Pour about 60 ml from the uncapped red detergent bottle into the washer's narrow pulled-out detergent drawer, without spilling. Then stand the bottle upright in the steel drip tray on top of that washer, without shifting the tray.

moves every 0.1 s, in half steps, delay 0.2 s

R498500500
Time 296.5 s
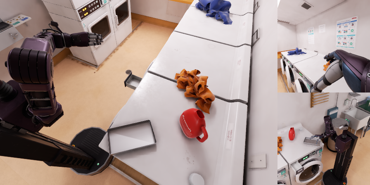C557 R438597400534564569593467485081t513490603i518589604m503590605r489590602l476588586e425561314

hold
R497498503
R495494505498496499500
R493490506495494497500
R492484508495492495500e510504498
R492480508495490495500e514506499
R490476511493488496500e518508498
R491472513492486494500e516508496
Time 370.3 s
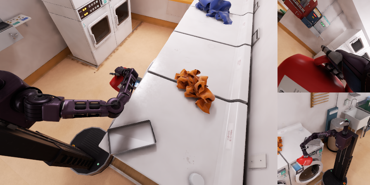C557 R457681410477592532429462559000t554580567i519531553m504530546r490529542l477530549e464643322

hold
hold
hold
hold
Rl500501498
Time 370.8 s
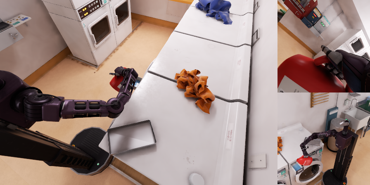C557 R457681410477592532429462559000t554580567i519531553m504530546r490529542l477529549e464643322

hold
hold
hold
hold
hold
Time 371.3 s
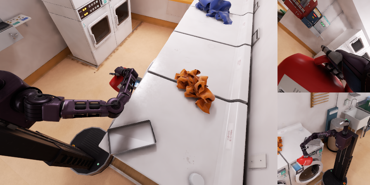C557 R457681410477592532429462559000t555580567i519530553m504530546r490529542l477529548e464643322

Rl500501498
hold
hold
hold
hold
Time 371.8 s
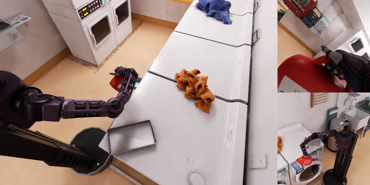C557 R457681410477592532429462559000t555580567i519531553m504530546r490529542l477529548e464643322

hold
hold
hold
hold
hold
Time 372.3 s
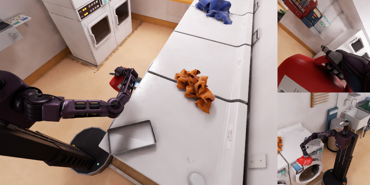C557 R457681410477592532429462559000t555580567i519530553m504530546r491529542l477529548e464643322

hold
hold
hold
hold
hold
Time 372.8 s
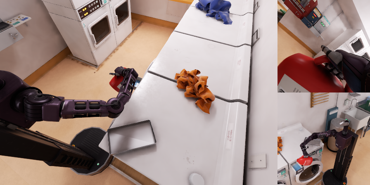C557 R457681410477592532429462559000t555580567i519531553m504530546r491529542l477529548e464643322

hold
hold
hold
hold
hold
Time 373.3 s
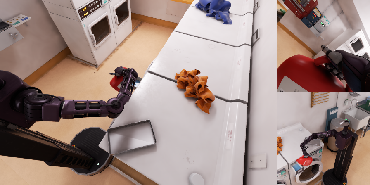C557 R457681410477592532429462559000t555580567i519531553m504530546r491529542l477529548e464643322

hold
hold
hold
hold
hold
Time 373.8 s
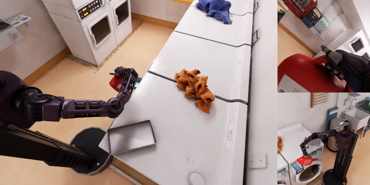C557 R457681410477592532429462559000t555580567i519530553m504530546r491529542l477529548e464643322

hold
hold
hold
hold
hold
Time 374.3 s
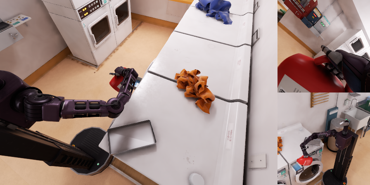C557 R457681410477592532429462559000t555580567i519531553m504530546r491529542l477529548e464643322

hold
hold
hold
hold
hold
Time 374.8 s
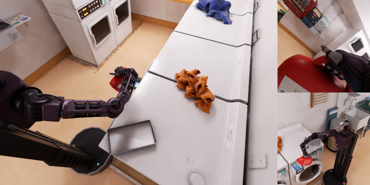C557 R457681410477592532429462559000t555580567i519531553m504530546r491529542l477529548e464643322

hold
hold
hold
hold
hold
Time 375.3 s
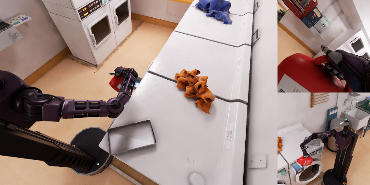C557 R457681410477592532429462559000t555580567i519531553m504530546r491529542l477529548e464643322

hold
hold
hold
hold
hold
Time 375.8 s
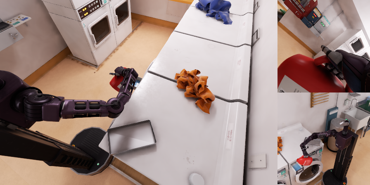C557 R457681410477592532429462559000t555580567i519531553m504530546r491529542l477529548e464643322

hold
hold
hold
hold
hold
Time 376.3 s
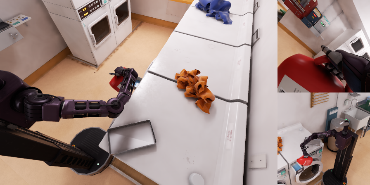C557 R457681410477592532429462559000t555580567i519531553m504530546r491529542l477529548e464643322

hold
hold
hold
hold
hold
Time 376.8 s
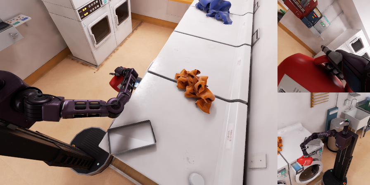C557 R457681410477592532429462559000t555580567i519531553m504530546r491529542l477529548e464643322

hold
hold
hold
hold
hold
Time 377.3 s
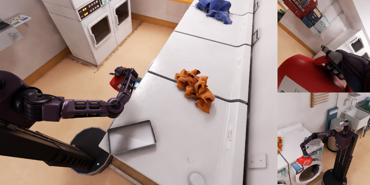C557 R457681410477592532429462559000t555580567i519531553m504530546r491529542l477529548e464643322

hold
hold
hold
hold
hold
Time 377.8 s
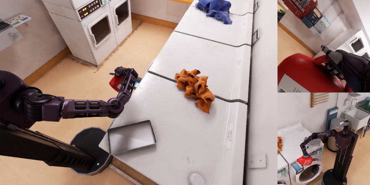C557 R457681410477592532429462559000t555580567i519531553m504530546r490529542l477529548e464643322

hold
hold
hold
hold
hold
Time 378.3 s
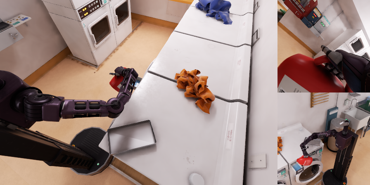C557 R457681410477592532429462559000t555580567i519531553m504530546r490529542l477529548e464643322

hold
R498490499501500498500
hold
hold
hold
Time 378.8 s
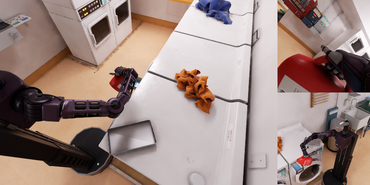C557 R457681410477592532429462559000t555580567i519531553m504530546r490529542l477529548e464643322

R497492497
hold
hold
hold
hold
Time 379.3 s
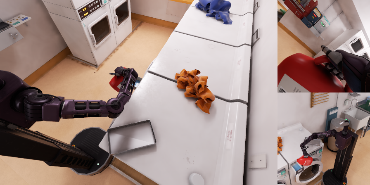C557 R457681410477592532429462559000t555580567i519531553m504530546r491529542l477529548e464643322

hold
hold
hold
hold
hold
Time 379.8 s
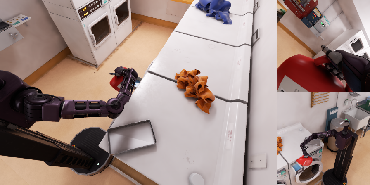C557 R457681410477592532429462559000t555580567i519531553m504530546r491529542l477529548e464643322

hold
hold
hold
hold
hold
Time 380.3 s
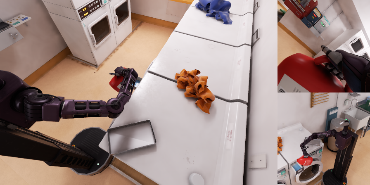C557 R457681410477592532429462559000t555580567i519531553m504530546r490529542l477529548e464643322

hold
hold
hold
hold
hold
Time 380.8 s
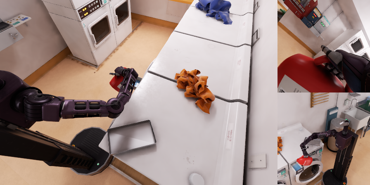C557 R457681410477592532429462559000t555580567i519531553m504530546r490529542l477529548e464643322

hold
hold
hold
hold
hold
